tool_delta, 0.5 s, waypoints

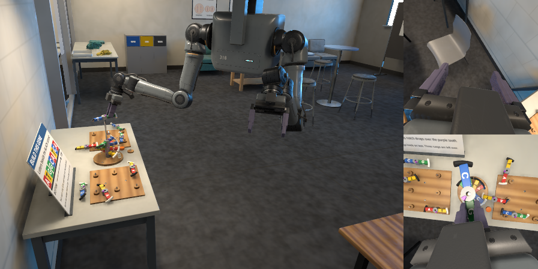R -491 590 1576, -30 93 -21, -56 0 83, 17. L 221 365 882, -19 65 -73, -97 0 25, 94. Base. Camera 854, 1 40 92, 100 -4 0

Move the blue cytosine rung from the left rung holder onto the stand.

R496500511499500500483 L500500500 B500500500
